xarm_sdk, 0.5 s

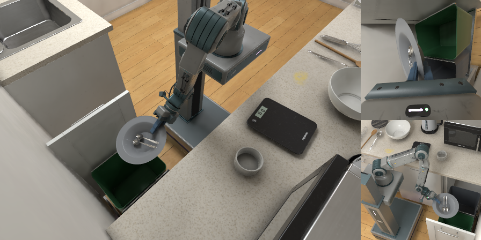R 79 -477 790, -8 -74 -66, 9 66 -75, 13. Camera 537 -751 1642, -41 39 -83, 70 71 -1
arm.set_servo_cartesian([78.9, -476.6, 790.0, -131.5, 1.1, 173.3])
arm.set_gripper_position(103)

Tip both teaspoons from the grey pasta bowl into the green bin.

arm.set_servo_cartesian([67.4, -466.5, 746.5, -141.7, 0.4, 168.3])
arm.set_gripper_position(0)
